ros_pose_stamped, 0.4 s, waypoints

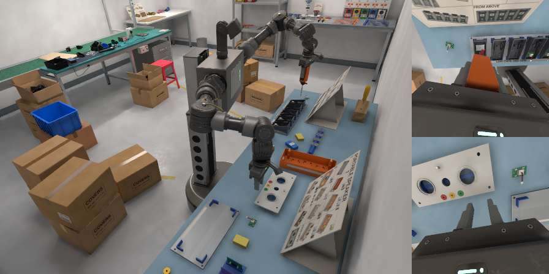R 411 -586 104, -1 1 -100, -19 -98 -1, 32. L 501 367 244, 0 0 -100, -45 -89 0, 42. Base. Camera 541 -1395 931, -34 75 -57, 93 37 -6
right_pose: {position: {x: 0.4106, y: -0.5861, z: 0.1041}, orientation: {x: -0.995, y: 0.097, z: 0.004, w: 0.005}}
right_gripper: {position: 0.0318}
left_pose: {position: {x: 0.5013, y: 0.3675, z: 0.2441}, orientation: {x: 0.973, y: -0.229, z: 0.001, w: 0.001}}
left_gripper: {position: 0.0418}
base: {forward: 0.0000, left: 0.0000, turn_left: 0.000}

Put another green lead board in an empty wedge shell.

right_pose: {position: {x: 0.4159, y: -0.7026, z: 0.0908}, orientation: {x: -0.995, y: 0.097, z: 0.002, w: 0.000}}
left_pose: {position: {x: 0.5012, y: 0.3674, z: 0.2450}, orientation: {x: 0.973, y: -0.230, z: 0.001, w: 0.001}}
left_gripper: {position: 0.0318}
